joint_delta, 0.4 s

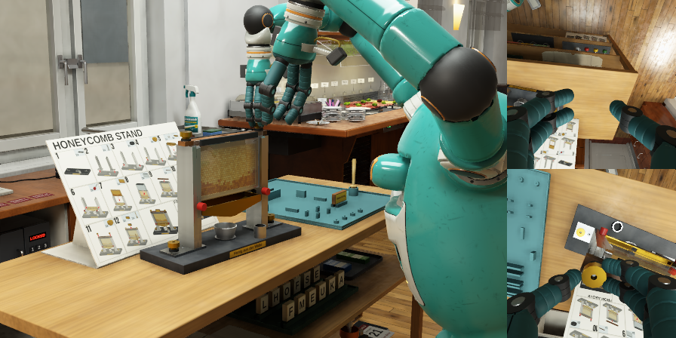R joints 150 65 -120 94 -47 85 148, 448 -195 292, -1 -1 -100, 24 97 -2, 21, tips 0 -19 145, 12 19 146, -12 19 146. L joints 113 97 -55 109 -62 106 110, 376 324 365, 26 -10 -96, 44 90 3, 38, tips 0 28 146, 12 -27 146, -12 -27 147. Torso joints 467. Base. Camera 319 1374 480, 9 -98 -19, -100 -9 0

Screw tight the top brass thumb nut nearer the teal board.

R498501503500499501493505t500497500i500502500m500503500 L500500500500500500500501t500500500i500500500m500500500 B500500500
